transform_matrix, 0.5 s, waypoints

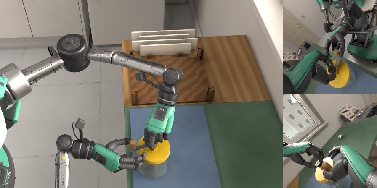R 493 128 175, 84 45 -29, 47 -88 -2, 50, tips 16 16 124, 24 81 125, 6 81 125, -10 40 66, -21 39 60. L 551 155 184, 0 -2 -100, 48 88 -1, 25, tips 18 -26 125, 24 -67 127, 6 -66 126, -10 -43 56, -22 -42 51. Base. Camera 469 -512 1146, 4 67 -74, 100 -7 -1
right matrix: 0.267 0.466 0.843 0.493 0.121 -0.885 0.450 0.128 0.956 -0.018 -0.293 0.175; gripper: 0.050; thumb: 0.016 0.016 0.124; index: 0.024 0.081 0.125; middle: 0.006 0.081 0.125; ring: -0.010 0.040 0.066; little: -0.021 0.039 0.060
left matrix: -0.876 0.482 0.001 0.551 0.482 0.876 -0.017 0.155 -0.009 -0.015 -1.000 0.184; gripper: 0.025; thumb: 0.018 -0.026 0.125; index: 0.024 -0.067 0.127; middle: 0.006 -0.066 0.126; ring: -0.010 -0.043 0.056; little: -0.022 -0.042 0.051
base: 0.000 0.000 0.000

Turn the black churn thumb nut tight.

right matrix: 0.268 0.468 0.842 0.493 0.121 -0.884 0.452 0.128 0.956 -0.020 -0.294 0.180; gripper: 0.055; thumb: 0.015 0.012 0.124; middle: 0.006 0.082 0.125
left matrix: -0.905 0.425 0.022 0.548 0.425 0.905 -0.030 0.162 -0.033 -0.018 -0.999 0.214; gripper: 0.052; thumb: 0.015 -0.012 0.124; index: 0.023 -0.082 0.125; middle: 0.006 -0.082 0.125; ring: -0.010 -0.040 0.061; little: -0.021 -0.040 0.056
